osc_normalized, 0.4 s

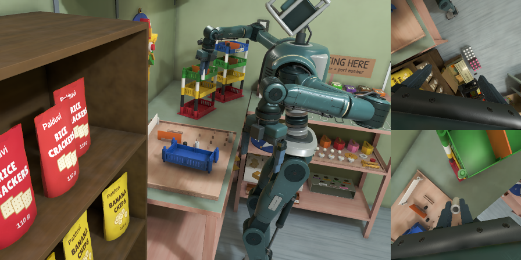R 465 -279 1118, 13 -8 -99, -55 -83 -1, 19. L 120 559 1114, 1 0 -100, -80 61 -1, 110. Base. Camera 143 1417 1580, 18 -89 -42, -97 -23 7

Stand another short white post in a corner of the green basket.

[0.391, -0.270, 0.285, 0.000, 0.000, 0.000, 0.88, 0.000, 0.000, 0.000, 0.000, 0.000, 0.000, -1.00, 0.000, 0.000, 0.000]
